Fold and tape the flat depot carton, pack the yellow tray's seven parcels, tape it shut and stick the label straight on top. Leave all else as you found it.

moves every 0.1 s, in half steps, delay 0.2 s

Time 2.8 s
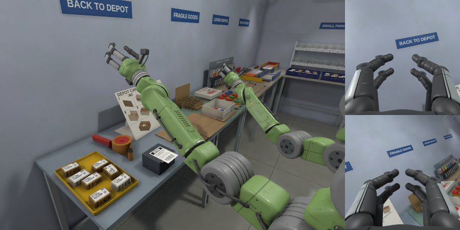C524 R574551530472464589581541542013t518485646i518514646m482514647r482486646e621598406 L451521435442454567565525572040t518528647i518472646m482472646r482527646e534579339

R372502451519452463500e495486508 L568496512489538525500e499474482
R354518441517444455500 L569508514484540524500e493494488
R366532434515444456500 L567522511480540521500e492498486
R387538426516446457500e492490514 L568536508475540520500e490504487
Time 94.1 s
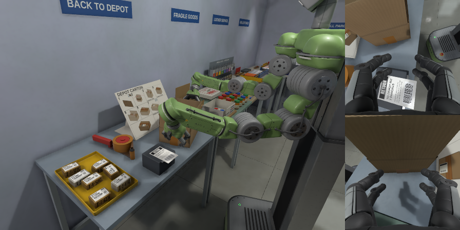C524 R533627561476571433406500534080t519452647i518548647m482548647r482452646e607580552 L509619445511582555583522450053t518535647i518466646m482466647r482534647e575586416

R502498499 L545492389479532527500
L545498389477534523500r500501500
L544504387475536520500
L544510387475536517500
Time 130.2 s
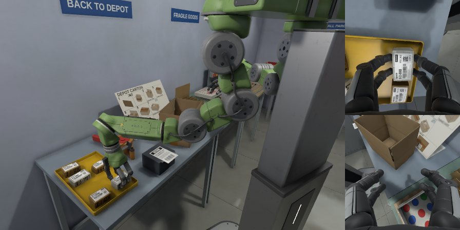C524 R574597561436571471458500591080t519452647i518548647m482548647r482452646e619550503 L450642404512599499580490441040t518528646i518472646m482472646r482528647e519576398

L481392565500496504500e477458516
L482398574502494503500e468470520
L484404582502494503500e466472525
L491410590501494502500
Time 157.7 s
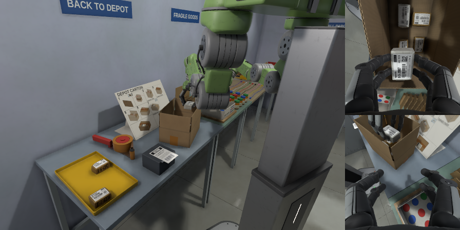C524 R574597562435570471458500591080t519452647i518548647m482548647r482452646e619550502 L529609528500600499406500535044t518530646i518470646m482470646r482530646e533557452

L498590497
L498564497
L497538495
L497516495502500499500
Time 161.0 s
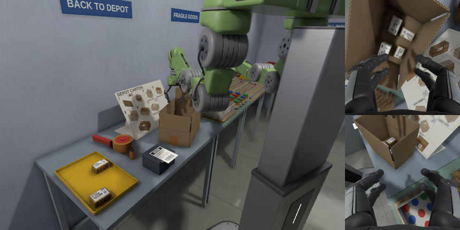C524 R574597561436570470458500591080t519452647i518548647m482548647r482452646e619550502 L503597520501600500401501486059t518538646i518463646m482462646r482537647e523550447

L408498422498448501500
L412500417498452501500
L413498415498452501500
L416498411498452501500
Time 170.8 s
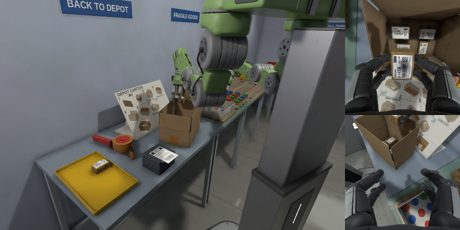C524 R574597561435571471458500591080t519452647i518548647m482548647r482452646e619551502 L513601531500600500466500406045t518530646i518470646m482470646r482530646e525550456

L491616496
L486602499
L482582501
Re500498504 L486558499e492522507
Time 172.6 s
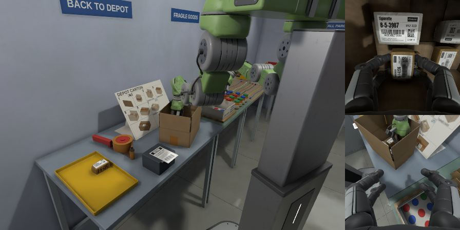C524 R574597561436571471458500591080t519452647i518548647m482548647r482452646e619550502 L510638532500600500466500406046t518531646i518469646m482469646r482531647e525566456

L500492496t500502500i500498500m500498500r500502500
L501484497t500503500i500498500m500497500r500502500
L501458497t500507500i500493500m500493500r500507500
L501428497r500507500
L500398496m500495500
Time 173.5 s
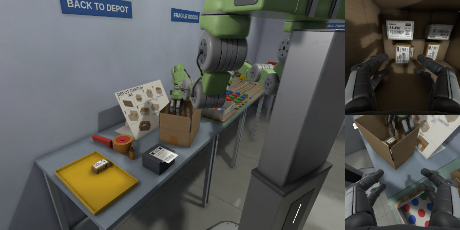C524 R574597561435570470458500591080t519452647i518548647m482548647r482452646e619550502 L511617532500600501466501406063t518539646i518461647m482461646r482540647e525559455

L439450430499476498500
L423482408499470498500
L418494403497468499500
L416500401497466499500
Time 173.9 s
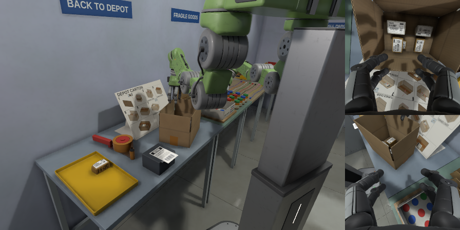C524 R574597562435570470458500591080t519452647i518548647m482548647r482452646e619550502 L504598525500600501475501403064t518540646i518460647m482460646r482540647e522553450

L418500403498466501500
L418500403498466501500
L417500405497466499500
L416502404497466499500e479508457
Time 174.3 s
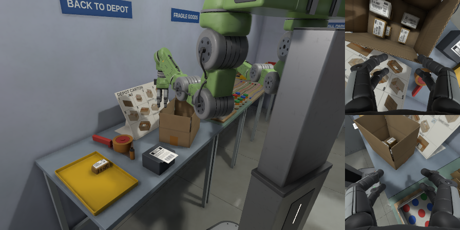C524 R574597561436570470458500591080t519452647i518548647m482548647r482452646e619550502 L487597505500600501498501400064t518540646i518460647m482460646r482540647e517555436

L418502403498466501500e480510459
L418502403498466501500e479508461
L419502404500466500500
L419506404500468500500
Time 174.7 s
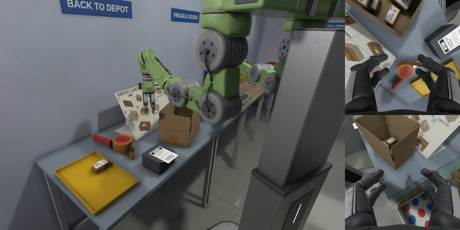C524 R574597561436570470458500591080t519452647i518548647m482548647r482452646e619551502 L469597485500600501523501403064t518540646i518460647m482460646r482540647e514556425

L420508406498468501500
L421516405498468501500
L422526407498468501500
L423536411498468501500
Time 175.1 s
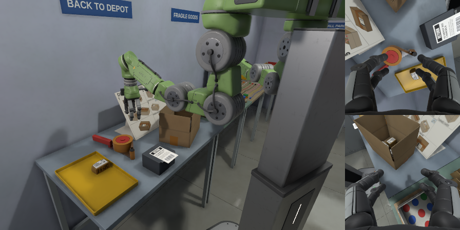C524 R574597561435571471458500591080t519452647i518548647m482548647r482452646e619551502 L451599465501600501546501411064t518540646i518460647m482460646r482540647e509557418

L426546414498470501500
L428558415499472503500
L432566419499472503500
L440578429499474503500
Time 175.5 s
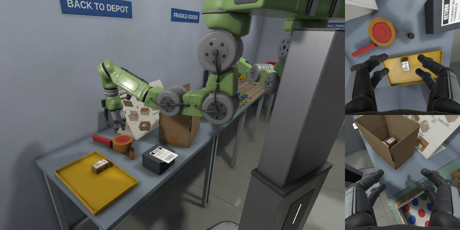C524 R574597561436571471458500591080t519452647i518548647m482548647r482452646e619551502 L435606446501600500565500424064t518540646i518460647m482460646r482540647e502560413

L449586440499480503500
L468586463499488503500
L486574485
L498546497
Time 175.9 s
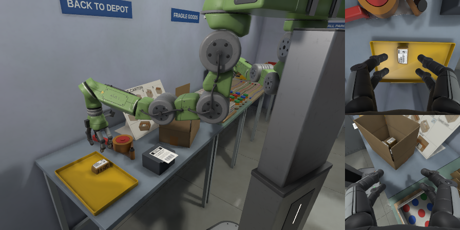C524 R574597561436571471458500591080t519452647i518548647m482548647r482452646e619551502 L421622431501600500578499438064t518540646i518460647m482460646r482540647e494566409

hold
hold
L504498500
hold
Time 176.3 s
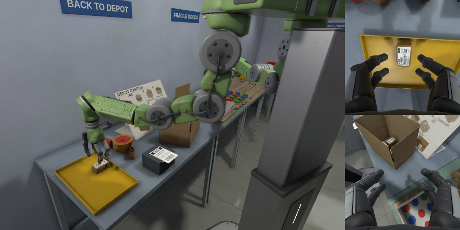C524 R574597561436571471458500591080t519452647i518548647m482548647r482452646e619551502 L419633429500600500579500439064t518540646i518460647m482460646r482540647e493570408

L502504499t500497500i500503500m500503500r500497500
L503524498t500495500i500505500m500505500r500495500
L507546496500502500500t500495500i500505500r500495500
L509552495t500495500i500505500m500505500r500495500
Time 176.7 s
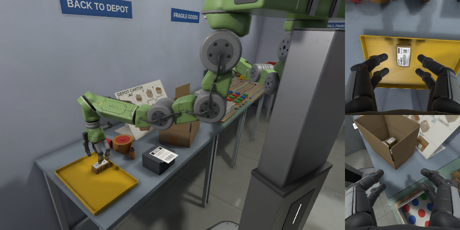C524 R574597561436571471458500591080t519452647i518548647m482548647r482452646e619551502 L419633429500600500579500439063t518540646i518460647m482460646r482540647e494570408

L505546497t500495500i500505500m500505500r500495500
L502534499t500495500i500505500m500505500r500495500
L500522500t500495500i500505500m500505500r500495500
L502510499t500495500i500505500m500505500r500495500
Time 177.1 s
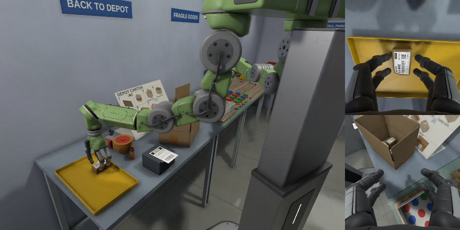C524 R574597561436571471458500591080t519452647i518548647m482548647r482452646e619551502 L420643428500600500579500438051t518533647i518466647m482466647r482534647e494573408

Lt500495500i500505500m500505500r500495500
Lt500499500i500501500m500501500r500499500
Lt500496499i500507499m500506499r500494499
Lt500493498i500512497m500512497r500489497
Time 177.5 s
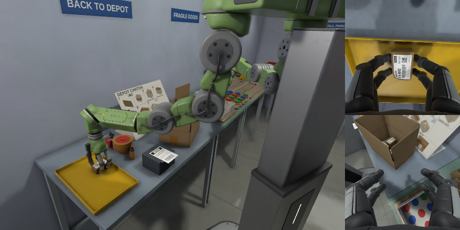C524 R574597561436571471458500591080t519452647i518548647m482548647r482452646e619551502 L420646429500600500579500438042t518528647i518470647m482470647r482529647e494574408

Lt500490497i500515496m500515496r500486496
hold
Lm500513497
hold
hold
L502500499
L503500501
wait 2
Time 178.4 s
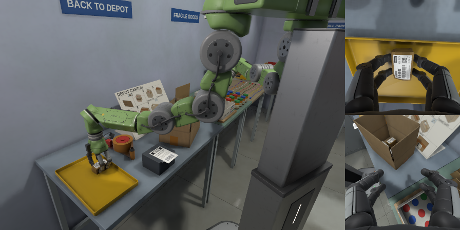C524 R574597561436571471458500591080t519452647i518548647m482548647r482452646e619551502 L420646429500600500579500438040t518527646i518472646m482472646r482528646e494574408

hold
L502468499e503502501
L504436502e503494501
L509406518500498500500e504480507
L519390535502496499500
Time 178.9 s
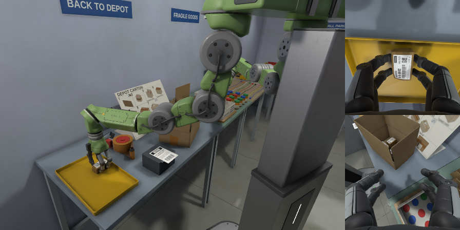C524 R574597561436571471458500591080t519452647i518548647m482548647r482452646e619551502 L421645429500600500579500438040t518527646i518472646m482472646r482528646e495575408

L526386547501494497500
L534388556501494497500
L540394562501492497500
L548402567501492497500
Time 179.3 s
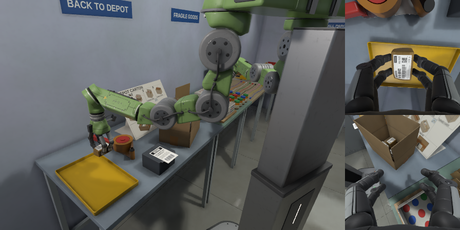C524 R574597561436571471458500591080t519452647i518548647m482548647r482452646e619550502 L424624435500600500580500440040t518527646i518472646m482472646r482528646e497569410

L559414574500492496500
L569428580500492496500
L579448583501490497500
L587464585499490498500e531480528
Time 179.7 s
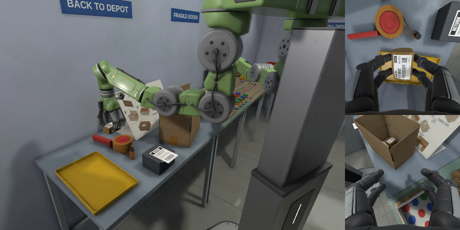C524 R574597561436571471458500591080t519452647i518548647m482548647r482452646e619550502 L434603450501600500583499445040t518527646i518472646m482472646r482528646e500558415

L595478583499490498500e531498528
L598484581501492497500e534502526
L602490576501492497500e537502522
L607494573500492500500e537502522
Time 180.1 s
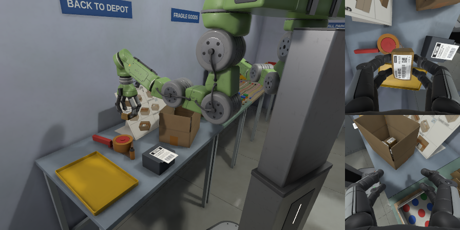C524 R574597561436571471458500591080t519452647i518548647m482548647r482452646e619551502 L452596467502600499587498451040t518527646i518472646m482472646r482528646e508553420

L611498568500492500500e539504518
L611498564500492500500e536504518
Re499498503 L613500555500492500500e534508517
L614498550502492499500e538504512
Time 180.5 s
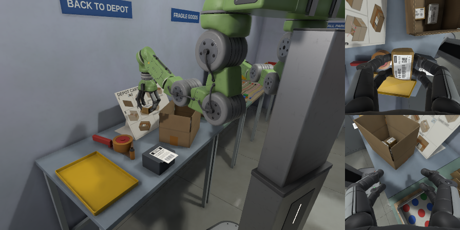C524 R574597561436571471458500591080t519452647i518548647m482548647r482452646e619551502 L474595483502600499590498456040t518527646i518472646m482472646r482528646e516554424

Re499496503 L619496542503492501500e537506510
Re499496503 L620498535503492501500e536508509
L609520525503492501500
L590546518503494501500
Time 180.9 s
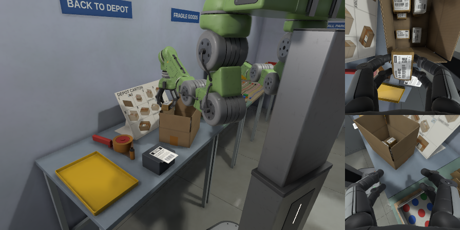C524 R574597561436571470458500591080t519452647i518548647m482548647r482452646e619550502 L499594494501600499592499462040t518527646i518472646m482472646r482528646e524556426

L554580507
L519608500
L499618498
L496614498
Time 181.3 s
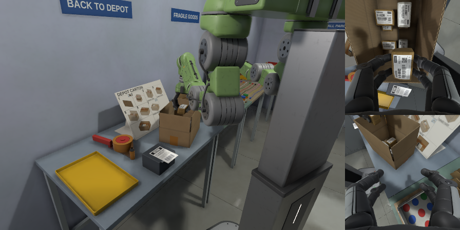C524 R574597561435570471458500591080t519452647i518548647m482548647r482452646e619550502 L518604499499600500594501466040t518527646i518472646m482472646r482528646e531562425

L496602498
L498586497
L498562497
L498538497
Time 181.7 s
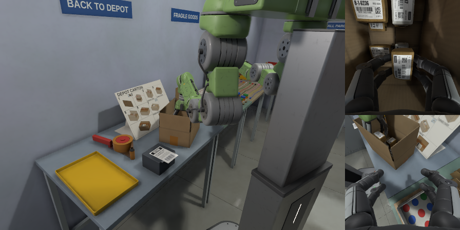C524 R574597561436571471458500591080t519452647i518548647m482548647r482452646e619550502 L518628499500600499594500466040t518527646i518472646m482472646r482528646e531574423

L496516498
hold
hold
hold
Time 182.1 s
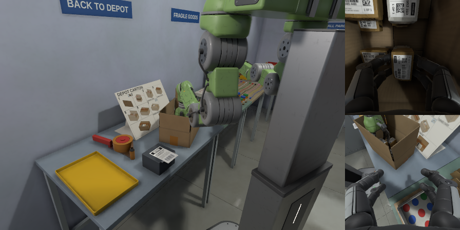C524 R574597561435570471458500591080t519452647i518548647m482548647r482452646e619550502 L518637499500600500594500465040t518527646i518472646m482472646r482527646e531577423

L498506497t500494499i500510498m500510498r500491498
Lt500498499i500504499m500503499r500497499
Lt500501500i500499500m500499500r500501500
L500504496t500501500r500501500
L500498496t500501500i500498500m500498500r500501500
L498488497t500502500i500498500m500498500r500502500
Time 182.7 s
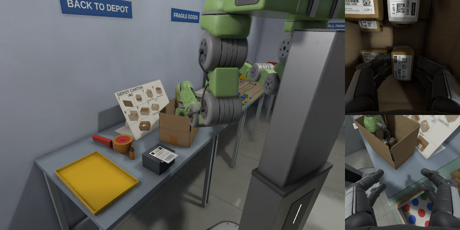C524 R574597561436571471458500591080t519452647i518548647m482548647r482452646e619550503 L518637499500600501594500465042t518529646i518471646m482471646r482529646e531577423

L496466498t500506500i500494500m500494500r500506500
L495440499500498500500t500506500i500495500m500495500
L488416500
L487400501
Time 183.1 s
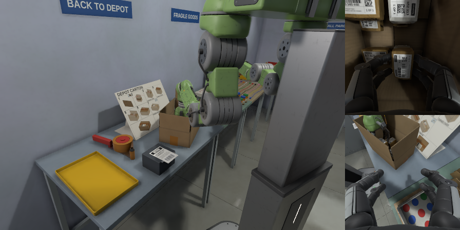C524 R574597562436571470458500591080t519452647i518548647m482548647r482452646e619550503 L518635499500600500594500466048t518532646i518468646m482468646r482531646e531576422

L491392501
L495390499e495448519
L496398498
L499410498
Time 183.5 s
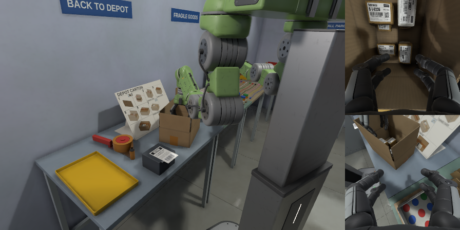C524 R574597561436570470458500591080t519452647i518548647m482548647r482452646e619550503 L516615500500600501594500466055t518536646i518465646m482465646r482535646e530567425

L501448497
L501480497
hold
hold
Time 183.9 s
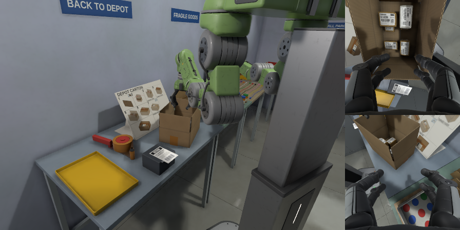C524 R574597561436570470458500591080t519452647i518548647m482548647r482452646e619550503 L516597500500600500594500466056t518536646i518464646m482465646r482535646e530557427

hold
hold
L498498497
L497500495
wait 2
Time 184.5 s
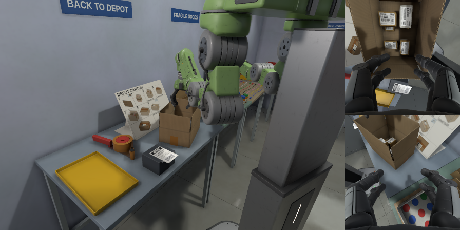C524 R574597561436571471458500591080t519452647i518548647m482548647r482452646e619550502 L516597500500600500594500466056t518536646i518464646m482465646r482535646e530557427

hold
R490496499496506493500t500494500i500506500m500506500r500494500e494508501 L492496510506524494500t500495500i500505500m500505500r500495500e499498503
R481496500493512488500t500492500i500508500m500508500r500492500 L481494523514548489500t500489500i500511500m500511500r500489500
R472494500490516483500 L474492530519566486500t500488500i500512500m500512500r500488500
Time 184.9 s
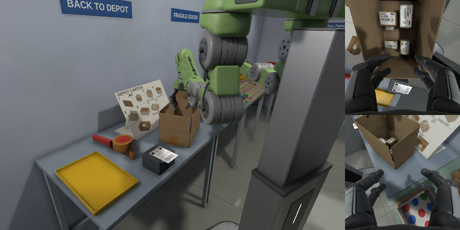C524 R574597561436571471459501591081t519452647i518548647m482548647r482452646e619550503 L515597500500600500593500464055t518536646i518465646m482465646r482535646e530557427

R467494499489518478500 L470492532524574485500t500488500i500512500m500512500r500488500
R463492501487522475500 L469494530529578487500t500489500i500512500m500511500r500489500
R459492502486526473500 L471492525533578489500t500498500i500503500m500503500r500497500
R456492501488530472500 L473492521538578493500t500495499i500508498m500508498r500492498
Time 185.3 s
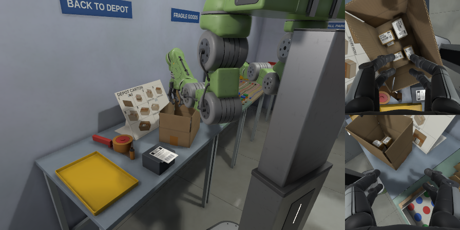C524 R568597562442577472471513595095t519444647i518556647m482556647r482444646e615549503 L510596507514598512565500424028t518521646i518478647m482478646r482522646e525559430

R454492502490532471500 L475492517540576497500t500497500i500504500m500504500r500497500
R454492502490532471500 L475492513545574501500t500498499i500503499m500503499r500497499
R454490505491534473500 L475492508549572503500t500495499i500507498m500507498r500493498
R453492503493534474500 L476494503552572508500t500501500i500499500m500499500r500501500
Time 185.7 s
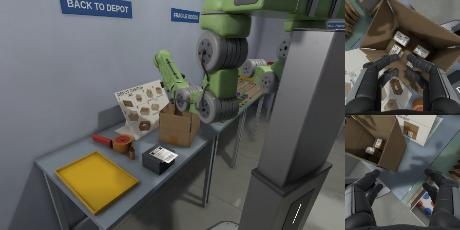C524 R559596564454585476497525597096t519444647i518556647m482556647r482444646e608545503 L505594513529592526515523404015t518515646i518485646m482485646r482515646e519564431

R453492503495534473500 L478494502555568513500t500498500i500503500m500503500r500497500
R454492502499536475500 L480494498558564519500t500501501i500498502m500498502r500502502
R454492502500538477500 L480494494560562522500t500499500i500502500m500501500r500499500
R454492502504538479500 L482494490562558528500t500501501i500498501m500498501r500501501
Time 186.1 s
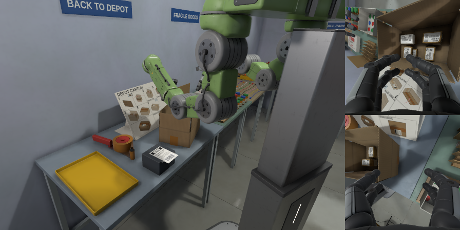C524 R549594565466592481527528592096t519444647i518556647m482556647r482444646e600540505 L500592514541581542467557425011t518514646i518487645m482487645r482513645e515570429

R453490503506538480500 L486494488564552532500
R453492503507538481500 L487494482566548535500r500501501
R453492503507538481500 L489494478567544537500
R456494501510538485500 L492494475565540542500
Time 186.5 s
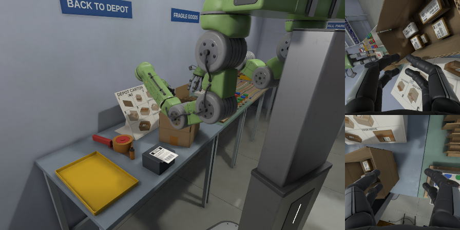C524 R539593567478597492556520581096t519444647i518556647m482556647r482444646e591536504 L497591513547566559432569476013t518515647i518486646m482486646r482514646e513578423

R457492503512536488500 L493494474567536546500
R463494501510532489500 L496496470566534547500
R468492501511528491500 L496496467564530548500
R475496501509522492500 L499496468558522545500
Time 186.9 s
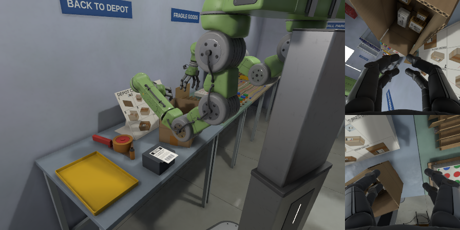C524 R530592568488599503577508563096t519444647i518556647m482556647r482444646e583532503 L494589508548548574414543528013t518515647i518486647m482486646r482514647e517586414

R479496501507518496500 L501496474548516536500
R490498499503510498500 L502498485527510521500
L501498495
hold
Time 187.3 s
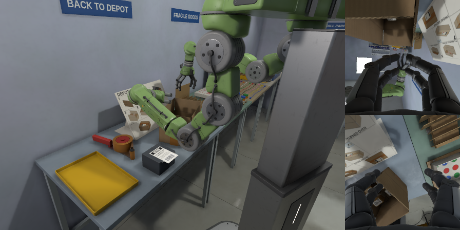C524 R524591569494599510586501550096t519444647i518556647m482556647r482444646e577530502 L494588503548532582413502549013t518515647i518486647m482486646r482514647e522591407

L503498501500500500500
hold
hold
R503496498 L503498498
